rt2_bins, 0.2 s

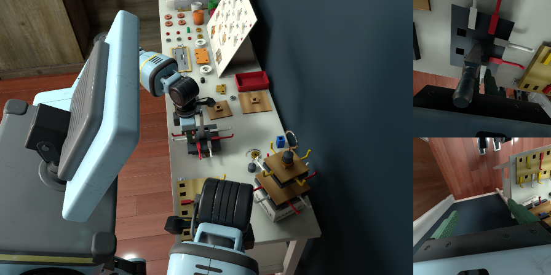R 388 -189 1182, 0 0 -100, 0 100 0, 110. L 354 369 919, 1 0 -100, 0 -100 0, 11. Base. Camera 342 -451 1837, 6 66 -75, 99 -13 -3

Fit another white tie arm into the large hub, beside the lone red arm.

0 128 128 128 128 128 128 0 128 129 124 128 128 128 255 128 128 128
